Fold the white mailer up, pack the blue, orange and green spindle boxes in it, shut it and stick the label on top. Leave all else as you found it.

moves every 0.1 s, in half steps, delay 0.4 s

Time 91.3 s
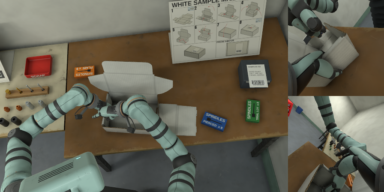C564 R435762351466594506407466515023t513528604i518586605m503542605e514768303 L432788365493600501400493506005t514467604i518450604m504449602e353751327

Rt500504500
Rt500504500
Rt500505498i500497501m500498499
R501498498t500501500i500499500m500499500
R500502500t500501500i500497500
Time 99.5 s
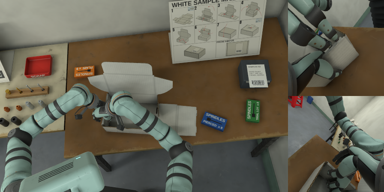C564 R433766350494600501401494515024t513522605i518558606m503558606e511758312 L432788365493600500400493506005t513467604i517449605m504449603e353751327

Rt500507499i500493499m500494499
Rt500506500i500494500m500495500
Rt500504500m500495500
Rt500503499i500498499m500499500
Rt501515494i499490496m500495498
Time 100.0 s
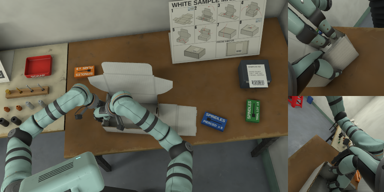C564 R433766350494600501401494515006t513530605i518549606m503549605e511758312 L432788365493600500400493506005t513467604i517449605m504449603e353751327

Rt502523489i498484493m501493496
Rt502514495i499490496m501496498
R500500497t501503499i499496499m500499500
R498506499t501500499i499498499m499500500
R498512499i499498499
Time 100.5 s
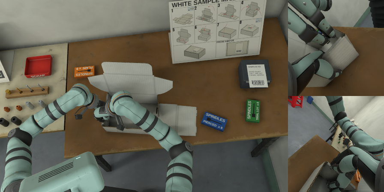C564 R433766350494600501401494515000t513537604i518544605m503543605e511758312 L432788365493600500400493506005t513467604i517449605m504449603e353751327

R500514497
R500516497
R501522498
R503528500m501500500
Rt501503499
